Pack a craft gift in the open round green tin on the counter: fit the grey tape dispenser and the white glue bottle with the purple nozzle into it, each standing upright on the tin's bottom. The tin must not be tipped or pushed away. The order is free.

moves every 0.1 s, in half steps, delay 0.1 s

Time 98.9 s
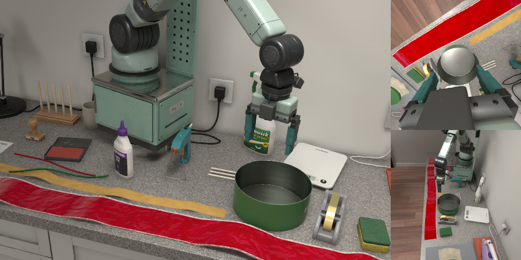C529 R549640480500600500416500555094e502539532

hold
R510502497
R526508499
R548514499498496499500
R569520499499494497484
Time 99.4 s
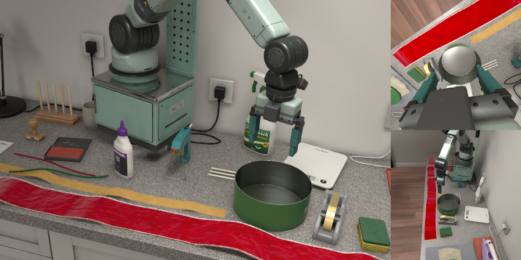C529 R553641480500600500416500555094e503540531

R586528499499492497500
R592532499498492495500
R593536498498492495500
R594542500498492495500
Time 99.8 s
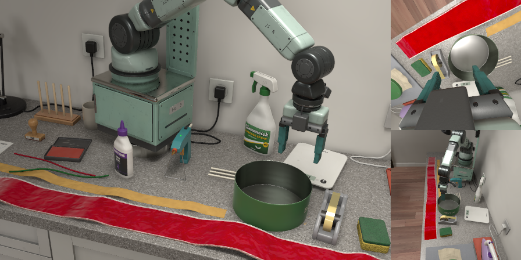C529 R571647480503600499413503550078e513551529

R590550501498492495500
R586560499498490495500
R572566498497492497500
R550566498497494497500
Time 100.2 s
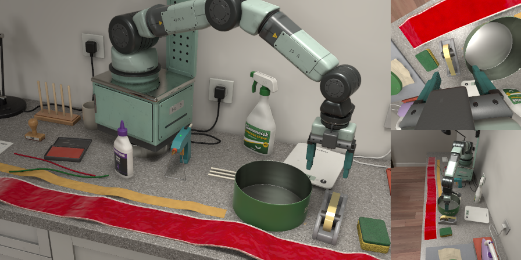C529 R590658479505600498410506544078e524569527

R530558499
R513542499499498497500
R506526500
R503514499
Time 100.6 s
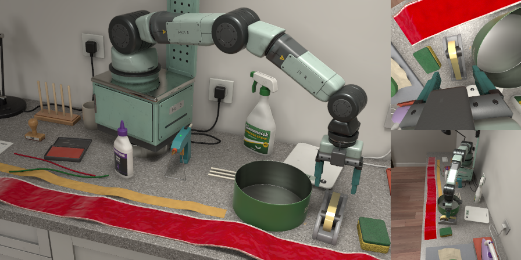C529 R596669479507600497409508542078e529583526

R501506498
hold
hold
R500504500
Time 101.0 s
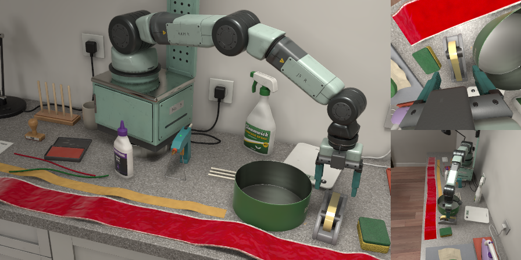C529 R596670479507600497409508542078e529584526

R500520500
R503538499
R503560497
R506570496
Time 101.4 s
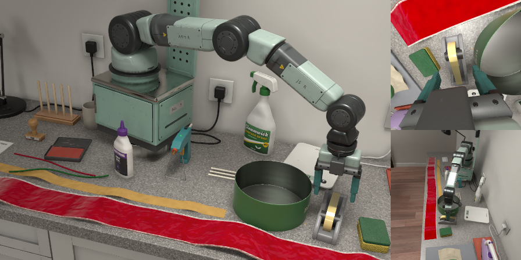C529 R596676479507600497409508542078e530588526

R505568498
R504554500
R503534499
R503518499
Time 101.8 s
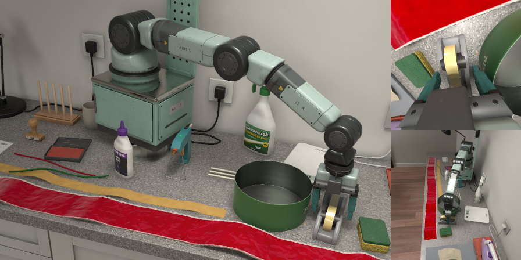C529 R597689479507600497409508542078e531601525

R501508498
hold
R500500500
R500500500500500500460
R502500501500500500460
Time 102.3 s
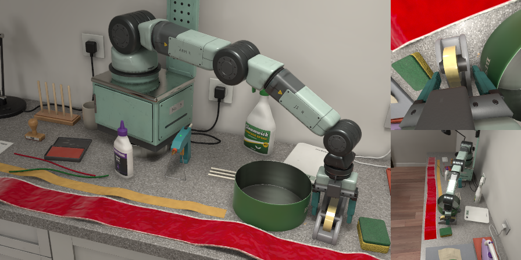C529 R597691478507600497409508542078e531604525

R500500500500500500460
R500500500500500500460
R503498499500500500460
R503498499498500499490
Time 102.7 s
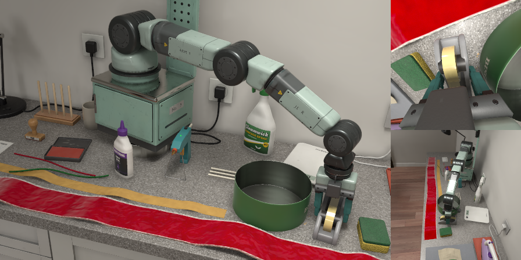C529 R597691479506600497409507542062e531604525

R503498499499500497490
R503498499499500497490
hold
hold
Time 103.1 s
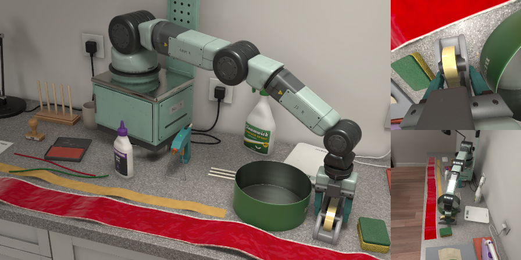C529 R597691479507600497409507541062e531604525

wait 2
R503482499
R503464499
R503436499
R498416499500498500500
R488396504501492503500
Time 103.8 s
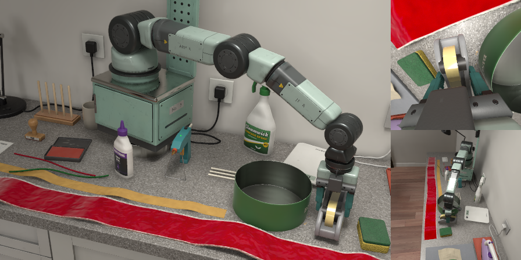C529 R597685479507600497409508541061e531597525

R470398512500484504500
R446416524500478504500
R422444534502476505500
R407470541502476505500
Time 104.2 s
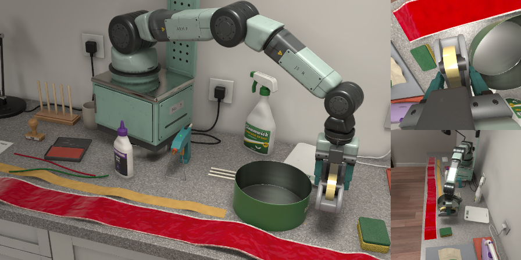C529 R591666481505600498405506532061e527575527

R401488545502476507500
R407500541502476507500
R415504538502478505500
R433508530503486503500
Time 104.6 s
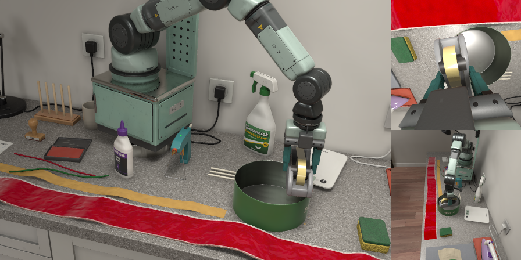C529 R571663490502600499401502514061e517555529

R453506521501494503500
R474502511
R487500506
hold
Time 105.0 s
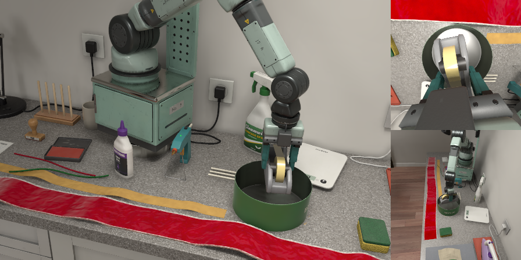C529 R560665495500600500400500508061e512549529

hold
R500496500
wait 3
R503510499
R503528497
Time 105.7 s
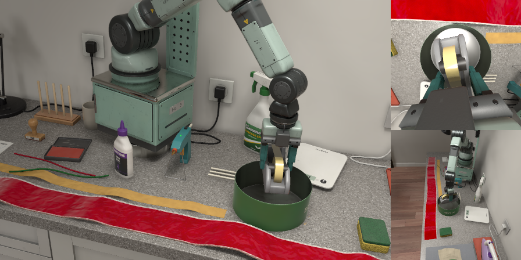C529 R559665495500600500400500508061e512549529

R503550499
R501564498
R500570500
R500566500
